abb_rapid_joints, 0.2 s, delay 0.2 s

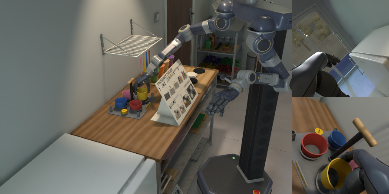R joints 47 65 -109 63 45 -32 46, 607 -284 87, 0 0 -100, 100 -2 0, 72, tips 14 5 125, 23 93 126, 6 91 125, -10 43 56, -22 42 51. L joints -8 -32 36 136 3 -43 17, 360 388 287, 43 25 -87, -75 -43 -50, 96, tips 15 12 123, 21 -106 124, 4 -106 125, -13 -107 122, -28 -104 102. Torso joints 725. Base. Camera 828 1459 1009, -12 -87 -48, -99 16 -5
T_ROB_R: MoveAbsJ [47.1,65.5,-109.4,63.4,45.5,-31.9,46.1], vmax, fine, tool0;
T_ROB_R: g_MoveTo 72.4;
T_ROB_R: Set_thumb [13.9,4.8,124.7];
T_ROB_R: Set_index [23.4,92.9,126.1];
T_ROB_R: Set_middle [6.4,91.5,125.5];
T_ROB_R: Set_ring [-10.2,42.7,55.6];
T_ROB_R: Set_little [-21.9,41.7,50.9];
T_ROB_L: MoveAbsJ [-8.1,-31.9,36.3,135.6,2.6,-42.6,17.1], vmax, fine, tool0;
T_ROB_L: g_MoveTo 96.0;
T_ROB_L: Set_thumb [15.0,12.0,123.1];
T_ROB_L: Set_index [21.1,-105.7,124.2];
T_ROB_L: Set_middle [4.0,-106.2,125.3];
T_ROB_L: Set_ring [-12.5,-106.9,121.5];
T_ROB_L: Set_little [-28.1,-104.4,102.2];
Set_torso [724.8];
Set_base [0.0,0.0,0.0];

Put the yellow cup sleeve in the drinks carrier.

T_ROB_R: MoveAbsJ [47.8,64.5,-109.7,63.4,44.2,-31.4,46.5], vmax, fine, tool0;
T_ROB_R: g_MoveTo 57.5;
T_ROB_R: Set_thumb [15.8,13.8,124.7];
T_ROB_R: Set_index [22.8,88.6,126.7];
T_ROB_R: Set_middle [6.4,87.3,125.3];
T_ROB_R: Set_ring [-10.4,42.6,55.5];
T_ROB_R: Set_little [-21.5,41.8,51.1];
